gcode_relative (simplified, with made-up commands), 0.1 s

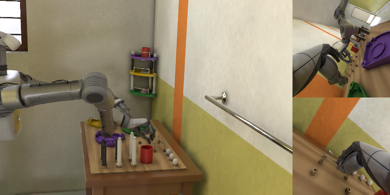R 754 -47 59, 50 0 -86, 86 0 50, 1, tips 17 41 134, 25 59 135, 7 59 135, -11 45 63. L 667 150 105, 51 -55 -66, 8 79 -60, 64, tips 12 -11 134, 26 -91 136, 7 -90 136, -11 -43 72. Base. Camera 364 -1765 663, 20 95 -22, 98 -20 3

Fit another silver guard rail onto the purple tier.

T1 G91 G1 X0.0 Y0.0 Z0.0 A0.0 B0.0 C0.0 S0.0
T1 M100 (thumb) -1.2 -0.4 -0.4
T2 G91 G1 X0.0 Y0.0 Z0.0 A0.0 B0.0 C0.0 S63.8
